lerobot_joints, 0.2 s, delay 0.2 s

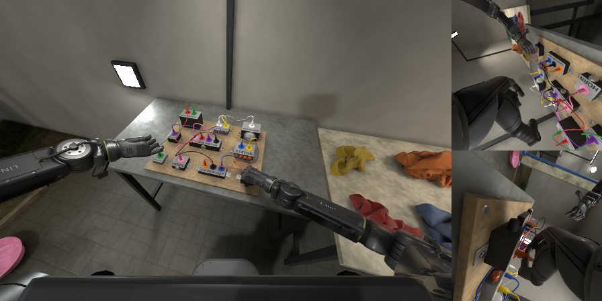R joints 19 49 -59 110 -31 -9 1, 492 -102 60, 93 9 -36, -7 100 6, 2, tips 14 29 90, 15 48 92, 5 38 52, -8 36 46, -19 35 43. L joints 123 85 -143 121 -31 13 36, 492 261 221, 86 -12 -50, 14 99 0, 31, tips 13 -9 92, 13 -69 92, 6 -37 62, -8 -34 55, -18 -33 50. Torso joints 821. Base. Head 0 50. Camera 130 1 621, 64 0 -77, 0 -100 0
{"right_j1.pos": 18.8, "right_j2.pos": 49.4, "right_j3.pos": -58.6, "right_j4.pos": 110.0, "right_j5.pos": -31.3, "right_j6.pos": -9.3, "right_j7.pos": 0.9, "right_grip.pos": 2, "right_thumb_x.pos": 13.7, "right_thumb_y.pos": 29.0, "right_thumb_z.pos": 90.4, "right_index_x.pos": 15.4, "right_index_y.pos": 48.4, "right_index_z.pos": 92.4, "right_middle_x.pos": 5.1, "right_middle_y.pos": 38.3, "right_middle_z.pos": 52.3, "right_ring_x.pos": -8.5, "right_ring_y.pos": 36.5, "right_ring_z.pos": 46.5, "right_little_x.pos": -18.8, "right_little_y.pos": 35.2, "right_little_z.pos": 42.7, "left_j1.pos": 122.8, "left_j2.pos": 84.7, "left_j3.pos": -143.2, "left_j4.pos": 120.6, "left_j5.pos": -30.5, "left_j6.pos": 13.2, "left_j7.pos": 36.5, "left_grip.pos": 39, "left_thumb_x.pos": 12.8, "left_thumb_y.pos": -9.1, "left_thumb_z.pos": 91.6, "left_index_x.pos": 12.8, "left_index_y.pos": -69.3, "left_index_z.pos": 91.9, "left_middle_x.pos": 5.7, "left_middle_y.pos": -37.0, "left_middle_z.pos": 62.0, "left_ring_x.pos": -8.4, "left_ring_y.pos": -33.7, "left_ring_z.pos": 55.3, "left_little_x.pos": -17.6, "left_little_y.pos": -32.7, "left_little_z.pos": 50.0, "t1.pos": 820.6, "forward.pos": 0.0, "left.pos": 0.0, "turn_left.pos": 0.0, "pan.pos": 0.1, "tilt.pos": 50.0}

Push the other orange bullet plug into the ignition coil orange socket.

{"right_j1.pos": 18.7, "right_j2.pos": 49.5, "right_j3.pos": -58.5, "right_j4.pos": 110.1, "right_j5.pos": -31.3, "right_j6.pos": -9.2, "right_j7.pos": 0.9, "right_grip.pos": 7, "right_thumb_x.pos": 14.2, "right_thumb_y.pos": 26.0, "right_thumb_z.pos": 89.9, "right_index_x.pos": 15.2, "right_index_y.pos": 51.3, "right_index_z.pos": 92.0, "right_middle_x.pos": 5.1, "right_middle_y.pos": 38.3, "right_middle_z.pos": 52.4, "right_ring_x.pos": -8.6, "right_ring_y.pos": 36.2, "right_ring_z.pos": 46.8, "right_little_x.pos": -18.6, "right_little_y.pos": 35.2, "right_little_z.pos": 42.9, "left_j1.pos": 122.6, "left_j2.pos": 84.7, "left_j3.pos": -143.1, "left_j4.pos": 120.6, "left_j5.pos": -30.3, "left_j6.pos": 13.2, "left_j7.pos": 36.2, "left_grip.pos": 40, "left_thumb_x.pos": 12.8, "left_thumb_y.pos": -8.4, "left_thumb_z.pos": 92.0, "left_index_x.pos": 12.8, "left_index_y.pos": -69.4, "left_index_z.pos": 91.9, "left_middle_x.pos": 5.7, "left_middle_y.pos": -36.8, "left_middle_z.pos": 61.6, "left_ring_x.pos": -8.5, "left_ring_y.pos": -33.9, "left_ring_z.pos": 54.7, "left_little_x.pos": -17.7, "left_little_y.pos": -32.7, "left_little_z.pos": 49.8, "t1.pos": 820.9, "forward.pos": 0.0, "left.pos": 0.0, "turn_left.pos": 0.0, "pan.pos": -0.1, "tilt.pos": 50.1}
